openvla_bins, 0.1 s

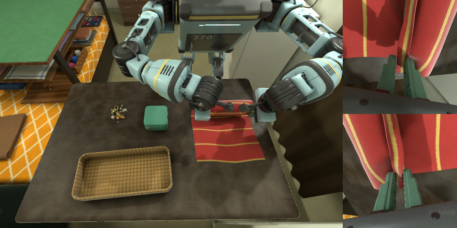R 108 -10 655, 4 24 97, -3 97 -24, 13. L 316 -7 647, 4 22 97, 3 -98 22, 14. Base. Camera 604, -2 -55 -84

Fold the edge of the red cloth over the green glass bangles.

128 130 126 128 128 128 69 128 130 126 128 128 128 70 128 128 128
